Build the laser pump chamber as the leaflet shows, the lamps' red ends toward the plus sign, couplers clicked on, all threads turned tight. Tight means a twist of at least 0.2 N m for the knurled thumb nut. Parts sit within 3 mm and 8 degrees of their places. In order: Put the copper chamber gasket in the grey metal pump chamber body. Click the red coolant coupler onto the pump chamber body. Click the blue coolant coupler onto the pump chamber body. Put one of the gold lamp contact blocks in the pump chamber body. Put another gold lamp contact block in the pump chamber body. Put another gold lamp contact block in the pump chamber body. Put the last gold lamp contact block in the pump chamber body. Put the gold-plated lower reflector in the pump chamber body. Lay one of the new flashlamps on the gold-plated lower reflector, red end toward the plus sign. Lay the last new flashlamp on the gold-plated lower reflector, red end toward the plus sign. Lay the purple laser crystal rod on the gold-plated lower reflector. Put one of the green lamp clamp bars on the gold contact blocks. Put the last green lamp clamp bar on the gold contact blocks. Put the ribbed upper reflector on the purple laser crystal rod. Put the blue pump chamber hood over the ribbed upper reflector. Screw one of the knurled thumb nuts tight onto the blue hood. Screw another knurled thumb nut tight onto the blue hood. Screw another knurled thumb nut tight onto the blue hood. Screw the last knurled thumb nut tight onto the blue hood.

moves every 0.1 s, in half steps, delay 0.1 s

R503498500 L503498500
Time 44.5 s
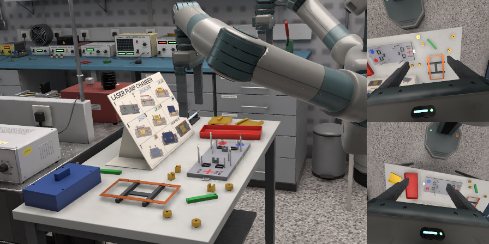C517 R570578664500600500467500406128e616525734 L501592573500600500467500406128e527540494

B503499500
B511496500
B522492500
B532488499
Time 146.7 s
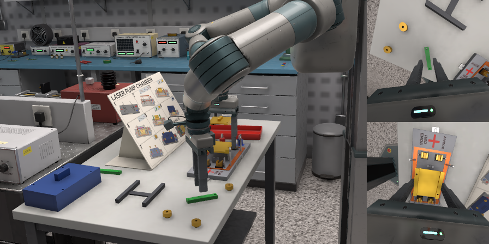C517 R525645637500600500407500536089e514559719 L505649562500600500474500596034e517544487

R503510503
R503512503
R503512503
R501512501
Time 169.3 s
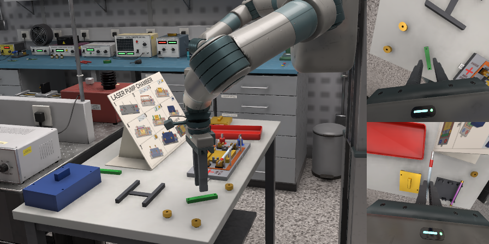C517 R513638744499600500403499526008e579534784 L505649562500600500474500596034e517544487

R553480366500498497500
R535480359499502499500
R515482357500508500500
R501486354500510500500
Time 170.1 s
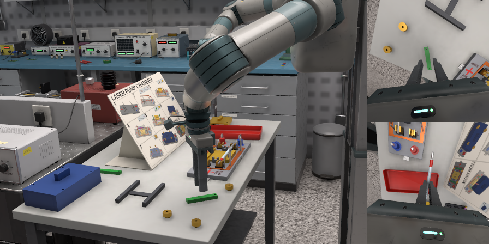C517 R520633700500600501405500531008e556539774 L505649562500600500474500597034e517544487

R489488355499508501500
R492486354499508501500e386526391
R496486353e391524385
R501486354e397522377
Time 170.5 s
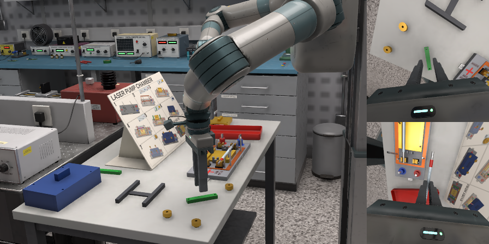C517 R518631677500600501407500536008e537544759 L505649562500600500474500597034e517544487

R505490353e406526372
R506494357e416528368
R508504367e431530376
R507514385
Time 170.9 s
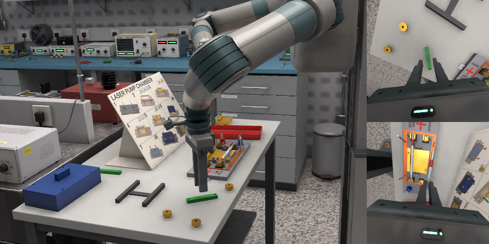C517 R518630653500600501407500537008e521548739 L505649562500600500474500596034e517544487

R506528415
R504540443
R505560472
R503572489
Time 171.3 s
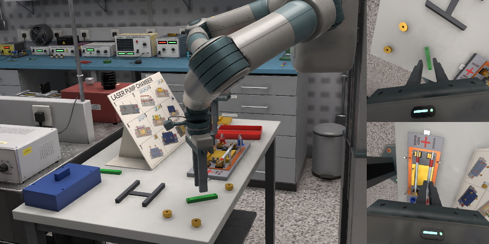C517 R518635640500600501407500537008e514553724 L505649562500600500474500596034e517544487

R503570497
R501558501499498501500
R503536503
hold
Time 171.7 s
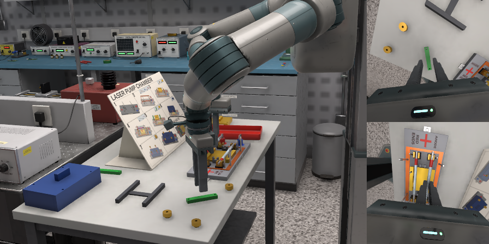C517 R518646639500600500407500536008e516561721 L505649562500600500474500597034e517544487

hold
R501500501500500500500
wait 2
R501500501
R503504503
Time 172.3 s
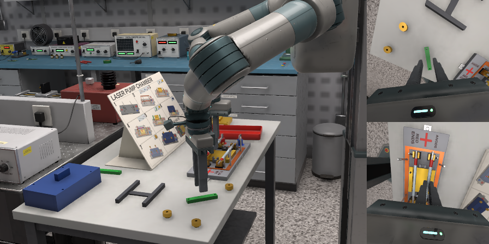C517 R518647639500600500407500536008e517562721 L505649562500600500474500596034e517544487

R506508503
R507510504
R504512504
R503514503
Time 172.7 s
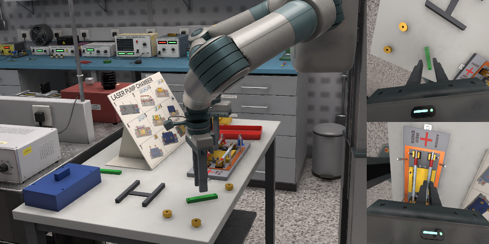C517 R519648639500600500407500536008e517563722 L505649562500600500474500596034e517544487

R503514503
R503514503
R504512501
R503512500
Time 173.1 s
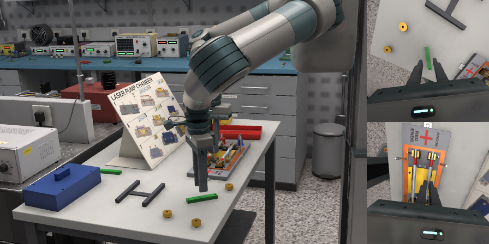C517 R519651639500600500407500536008e518564722 L505649562500600500474500596034e517544487

R503512500
hold
R501498501
hold
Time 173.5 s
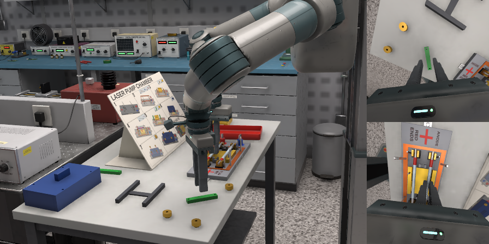C517 R519652639500600500407500536008e518565721 L505649562500600500474500596034e517544487

hold
hold
hold
hold
R503498500500500500508
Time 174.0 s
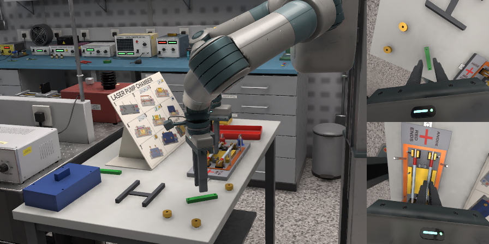C517 R519652639500600500407500536008e518565722 L505649562500600500474500596034e517544487

R503496500
hold
R501492501
R503480503
R503464503
